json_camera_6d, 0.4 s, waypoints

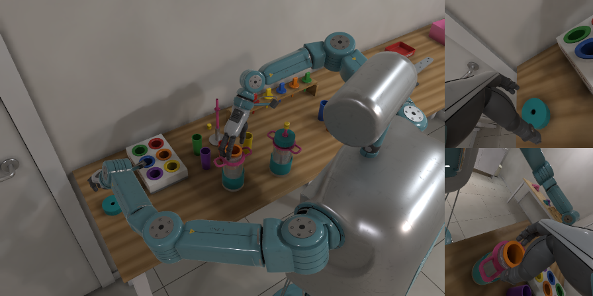R 39 0 1224, -3 72 69, -56 56 -60, 70, tips 16 4 125, 22 90 126, 4 89 125. L -365 148 1229, 1 69 72, 83 40 -39, 96, tips 15 9 124, 21 -103 125, 4 -103 126. Base. Camera 1917, -1 -70 -72
{"right": {"position": [0.039, 0.000, 1.224], "rotation": [0.825, 0.407, -0.391, -0.564, 0.563, -0.604], "gripper": 0.070, "thumb": [0.016, 0.004, 0.125], "index": [0.022, 0.090, 0.126], "middle": [0.004, 0.089, 0.125]}, "left": {"position": [-0.365, 0.148, 1.229], "rotation": [0.561, -0.598, 0.573, 0.828, 0.400, -0.393], "gripper": 0.096, "thumb": [0.015, 0.009, 0.124], "index": [0.021, -0.103, 0.125], "middle": [0.004, -0.103, 0.126]}, "base": [0.000, 0.000, 0.000]}

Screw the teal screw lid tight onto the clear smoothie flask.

{"right": {"position": [0.038, -0.026, 1.215], "rotation": [0.753, 0.356, -0.554, -0.656, 0.479, -0.583], "gripper": 0.096, "thumb": [0.015, -0.012, 0.123], "index": [0.021, 0.106, 0.124], "middle": [0.004, 0.106, 0.125]}, "left": {"position": [-0.365, 0.148, 1.229], "rotation": [0.561, -0.598, 0.573, 0.828, 0.401, -0.392], "gripper": 0.096, "thumb": [0.015, 0.008, 0.125], "index": [0.021, -0.103, 0.126], "middle": [0.004, -0.104, 0.125]}, "base": [0.000, 0.000, 0.000]}
